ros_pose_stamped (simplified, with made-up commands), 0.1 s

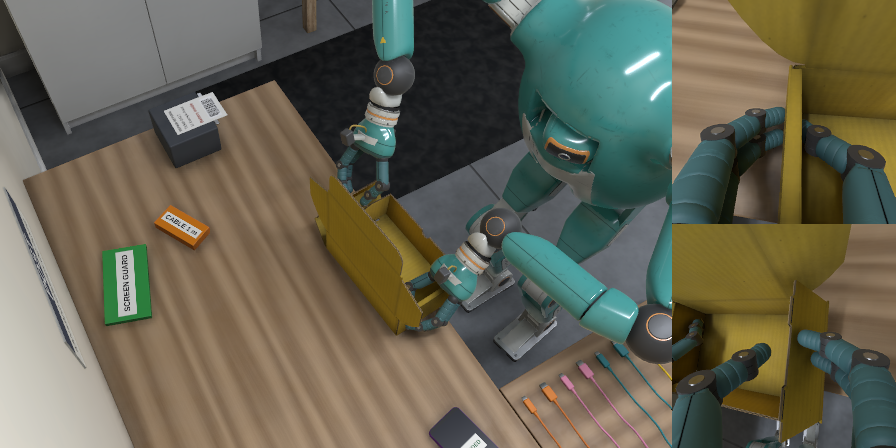R 541 -136 122, 51 28 -81, 12 -96 -26, 30, tips 0 -20 144, 12 20 146, -12 33 147. L 588 100 28, 78 1 -63, 1 -100 -1, 4, tips 0 16 144, 12 -5 145, -12 -5 145. Base. Camera 1042 440 1199, -33 -43 -84, -81 59 2
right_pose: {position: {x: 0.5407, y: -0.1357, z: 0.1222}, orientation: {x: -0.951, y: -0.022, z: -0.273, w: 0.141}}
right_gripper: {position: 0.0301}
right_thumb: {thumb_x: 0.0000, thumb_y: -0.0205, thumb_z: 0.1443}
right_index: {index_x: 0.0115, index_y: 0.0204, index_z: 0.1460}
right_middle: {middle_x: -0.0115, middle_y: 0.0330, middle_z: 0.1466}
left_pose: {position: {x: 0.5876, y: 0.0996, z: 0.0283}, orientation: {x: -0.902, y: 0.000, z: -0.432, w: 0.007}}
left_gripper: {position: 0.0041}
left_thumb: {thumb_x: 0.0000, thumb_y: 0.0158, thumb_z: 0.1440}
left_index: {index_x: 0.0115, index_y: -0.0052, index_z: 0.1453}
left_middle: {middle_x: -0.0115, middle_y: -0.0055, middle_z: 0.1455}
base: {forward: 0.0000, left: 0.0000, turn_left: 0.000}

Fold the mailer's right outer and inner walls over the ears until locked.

right_pose: {position: {x: 0.5416, y: -0.1344, z: 0.1221}, orientation: {x: -0.951, y: -0.024, z: -0.270, w: 0.146}}
right_gripper: {position: 0.0333}
right_thumb: {thumb_x: 0.0000, thumb_y: -0.0258, thumb_z: 0.1453}
right_index: {index_x: 0.0115, index_y: 0.0248, index_z: 0.1470}
right_middle: {middle_x: -0.0115, middle_y: 0.0247, middle_z: 0.1466}
left_pose: {position: {x: 0.5891, y: 0.1016, z: 0.0165}, orientation: {x: -0.900, y: 0.000, z: -0.437, w: 0.011}}
left_gripper: {position: 0.0000}
left_thumb: {thumb_x: 0.0000, thumb_y: 0.0036, thumb_z: 0.1389}
left_index: {index_x: 0.0115, index_y: 0.0037, index_z: 0.1413}
left_middle: {middle_x: -0.0115, middle_y: 0.0047, middle_z: 0.1408}
base: {forward: 0.0000, left: -0.0001, turn_left: 0.000}
